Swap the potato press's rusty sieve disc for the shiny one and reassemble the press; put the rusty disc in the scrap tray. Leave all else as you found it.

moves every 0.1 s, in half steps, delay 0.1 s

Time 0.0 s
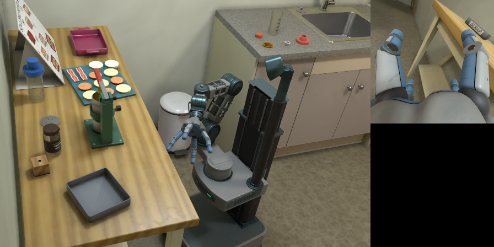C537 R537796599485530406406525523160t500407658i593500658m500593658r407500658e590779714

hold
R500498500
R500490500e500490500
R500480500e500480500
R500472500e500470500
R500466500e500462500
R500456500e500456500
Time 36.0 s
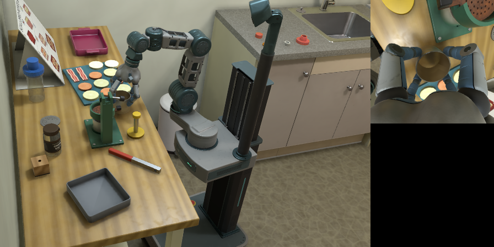C537 R460760632479597485423493563073t500455656i547500657m500547657r452500657e537707674

R500522500t500513497i479501495m499477494r523501494
Rt500501500i498500500m500498500r502500500
Rt500498500i502500500m500502500r498500500
Rt500496500i504500500m500504500r496500500
Rt500491500i508500500m500509500r491500500
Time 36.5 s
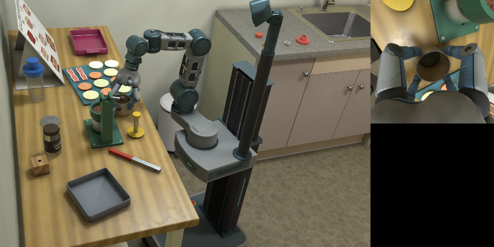C537 R461765632481597484423496564077t500453657i549500657m500549658r450500657e537706674

Rt500489501i509500500m500509500r490500500
Rt500493501i506500500m500506500r494500500
Rr499500500
hold
Rr501500500
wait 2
R501480503
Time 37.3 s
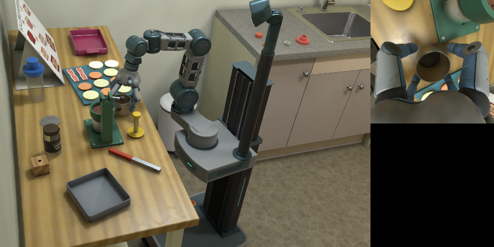C537 R461765632481597484423496564096t500443658i558500657m500558658r442500657e537706674

R503458503
R506440502502494501500
R506434500506484502500t500506500i494500500m500494500r506500500
R504440495508474507500t500512500i488500500m500488500r512500500
R503454486508468512500t500512500i488500500m500488500r512500500
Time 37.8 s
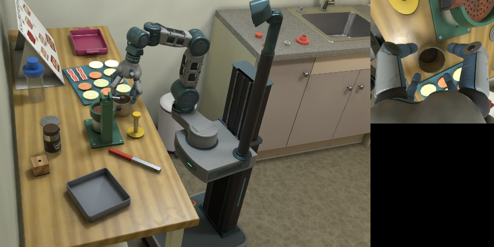C537 R462755632481597484421495562096t500443658i558500657m500558658r442500657e535706673

R501464475508464512500t500512500i488500500m500488500r512500500
R500468466507464511500t500512500i488500500m500487500r512500500e492500504
R499476468506470507500t500512500i488500500m500487500r512500500e502500507
R505484476503478503500t500513500i488500500m500487500r512500500e504500501
R502488477504480501500t500512500i488500500m500487500r512500500
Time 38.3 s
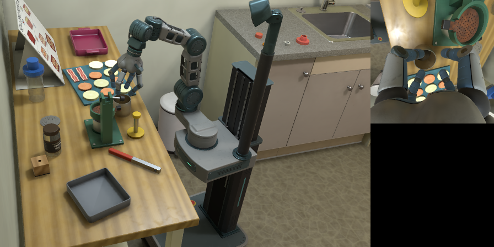C537 R462744627476596485407483534055t500464658i539500658m500538658r461500658e532706673

R497488480504482501500t500506500i489500500m500494500r511500500
R497486473507476498500t500504500i495500500m500494500r505500500
R497484463510468497500t500502499i498500499m500497499r502500499
R494490453511464493500t500506498i495500497m500491497r505500497
R493496455512464492500t500501500i498500500m500499500r502500500
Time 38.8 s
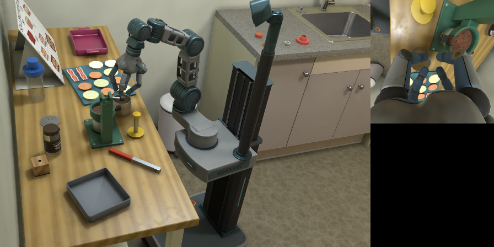C537 R462740619480597485402482512032t500475658i526500657m500526658r474500657e527706669

R495502456513466488500t500499501
R495508457514466486500
R494514459513468483500
R494518466512468485500
R493520472509474488500
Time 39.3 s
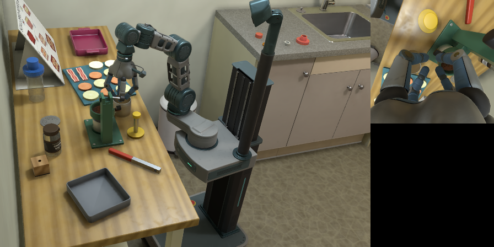C537 R461741608495600492402494480030t500476658i525500657m500525658r476500657e513707656

R494520481505482493500
R497512490501490498500
R501504498500496500500
hold
hold
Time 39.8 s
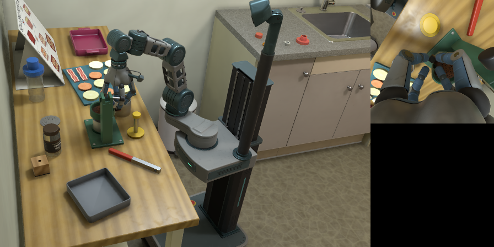C537 R460745604502600496406500465030t500476658i525500657m500525658r476500657e508709650

R500514500
R501524498
R501526498
R501520498
R500512500
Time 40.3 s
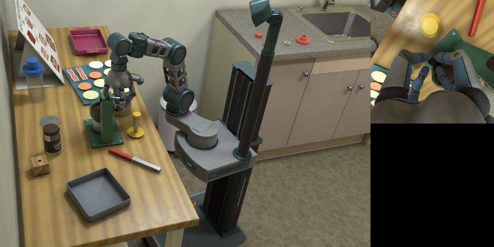C537 R460749603502600496406500465030t500476658i525500657m500525658r476500657e509708651

hold
hold
R500502500t500506500i495500500m500495500r505500500
hold
Rt500506499i495500500r505500500
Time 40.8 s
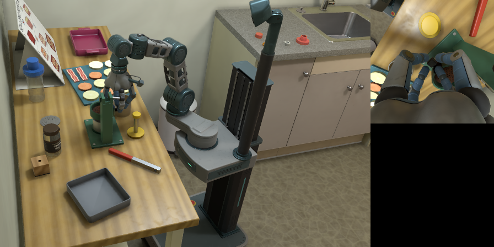C537 R460750603501600496406500465028t500477658i524500657m500523657r476500657e510708652

Rt500506499i495500500m500496500r505500500
Rt500501499i495500500m500496500r505500500
Ri495500500m500496500r505500500
Ri500500499m500496501r500500499
Ri500500499m500496500r500500499
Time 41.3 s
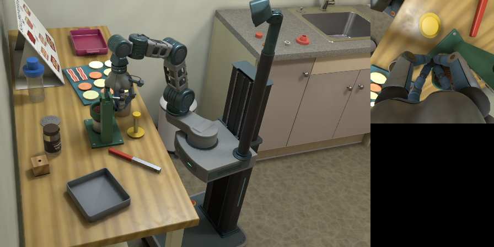C537 R460750603501600496406500465017t500481658i518500658m500517657r483500658e510708652

Rt500504498i492500496m500495497r508500496
Rt500513494i477500489m500483490r522500489
Rt500521488i467500479m500472480r533500479
Rt500523486i464500475m500468477r536500475
R500498500
R500488500
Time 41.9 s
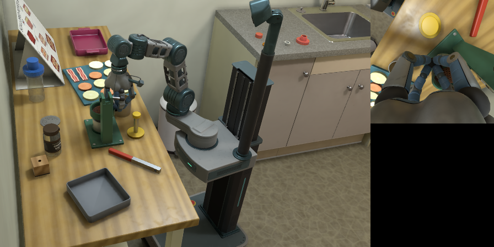C537 R460750603502600496406500465011t500483656i516500657m500513656r484500657e510708652

R500476500
R500468500
R500466500
R500478500
hold
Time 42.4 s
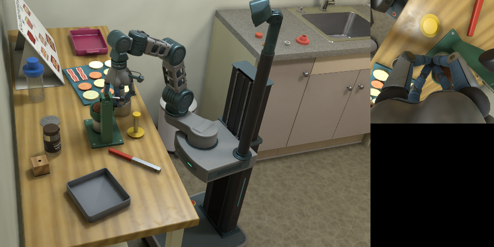C537 R460744603502600496406500465011t500483656i516500657m500513656r485500657e508708650

R500498500
hold
hold
R517494506500502500500
R539488510499504502500
R571488503495508507500
